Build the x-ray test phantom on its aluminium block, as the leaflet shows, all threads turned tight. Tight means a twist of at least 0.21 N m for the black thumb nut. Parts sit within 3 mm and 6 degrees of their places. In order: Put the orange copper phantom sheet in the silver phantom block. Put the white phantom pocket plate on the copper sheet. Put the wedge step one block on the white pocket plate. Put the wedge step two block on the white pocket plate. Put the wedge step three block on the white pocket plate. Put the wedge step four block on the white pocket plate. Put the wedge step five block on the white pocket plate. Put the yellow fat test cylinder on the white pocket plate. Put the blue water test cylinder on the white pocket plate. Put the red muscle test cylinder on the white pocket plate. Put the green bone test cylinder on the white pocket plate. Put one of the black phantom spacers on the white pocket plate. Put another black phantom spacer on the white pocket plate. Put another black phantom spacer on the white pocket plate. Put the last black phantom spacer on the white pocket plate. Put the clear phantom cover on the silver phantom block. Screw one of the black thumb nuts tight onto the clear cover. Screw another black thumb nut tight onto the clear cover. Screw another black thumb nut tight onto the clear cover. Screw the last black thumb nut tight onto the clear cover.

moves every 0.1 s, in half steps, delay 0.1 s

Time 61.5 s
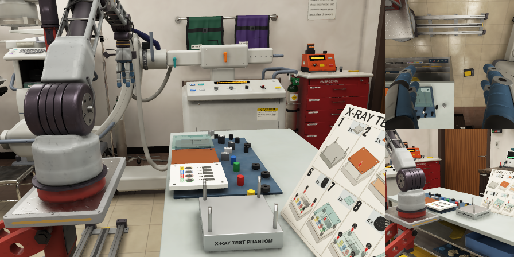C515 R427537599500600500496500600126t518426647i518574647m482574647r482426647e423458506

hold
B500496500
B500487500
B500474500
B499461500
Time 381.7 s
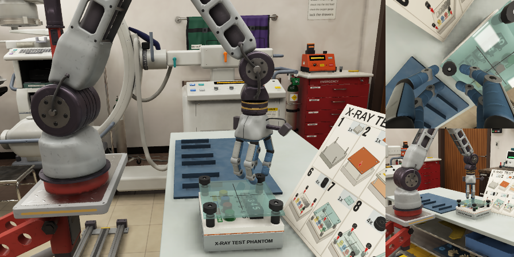C515 R533574424500600500435500424039t519472646i518527646m482521645r482479645e472439432

R497460500t500499500i500501500m500504501r500496501
R483440500t500495501i500505501m500507501r500493501
R461432499t500491500i500508500m500509500r500491500
R432424497t500490500i500510500m500511500r500489500
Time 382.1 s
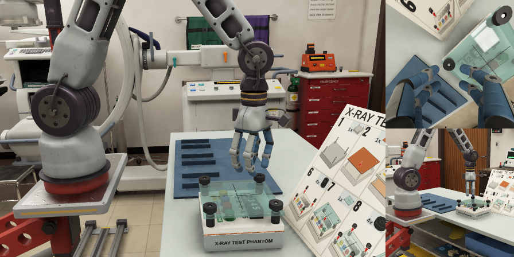C515 R532569424500600500435500424039t519473646i518527646m482526646r482473646e466436433

R411418496t500489500i500511500m500512500r500488500
R401420496t500492500i500509500m500509500
R404428496
R421444496
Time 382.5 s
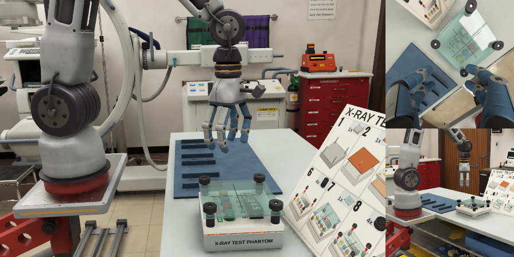C515 R515551423500600500435500424065t519459647i518540647m482541647r482459647e443428436

R441458499
R466476499
hold
R498498499
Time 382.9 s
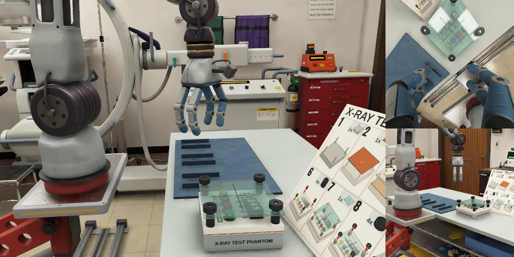C515 R502542423500600500435500424069t519457646i518543647m482542647r482458647e425426438

hold
hold
hold
hold
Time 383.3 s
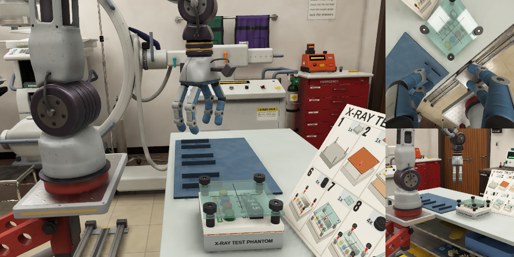C515 R502541422500600500435500424069t519457646i518543647m482542647r482458647e425426438

hold
hold
hold
hold
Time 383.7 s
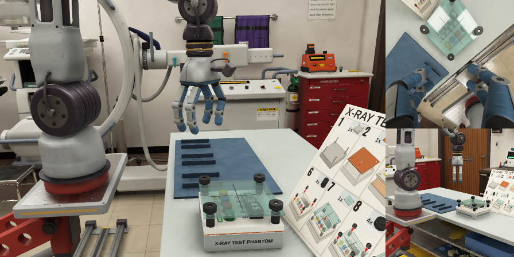C515 R502541422500600500435500424069t519457646i518543647m482542647r482458647e425426438

hold
hold
hold
hold
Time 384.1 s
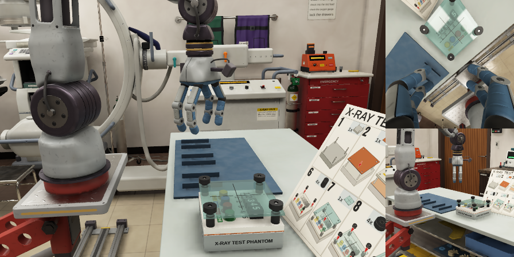C515 R502541422500600500435500424069t519457646i518543647m482542647r482458647e425426438

done
